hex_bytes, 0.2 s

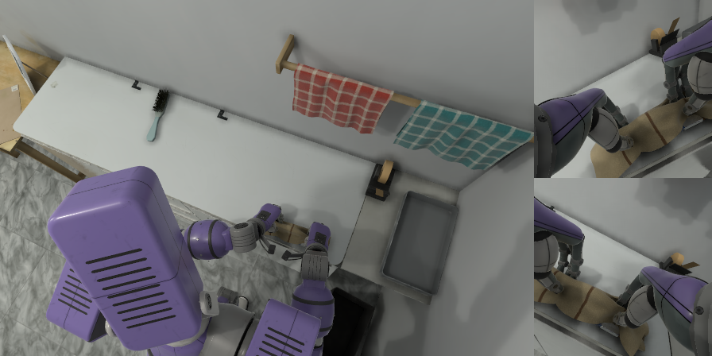R 50 1136 226, -14 98 10, 39 -4 92, 10, tips 15 30 126, 22 54 127, 4 55 126, -12 53 121. L -58 1136 274, 17 98 -3, -40 4 -91, 17, tips 15 -27 125, 21 -55 127, 4 -63 125, -13 -59 122. Base. Camera 1965, -8 93 36, 100 8 0

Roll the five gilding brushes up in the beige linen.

800800800800800800FFF7FF7CD8058017E77F68007D280A8007E6809800800800800800800F9780080080080282E7EF800800800800800800800800800
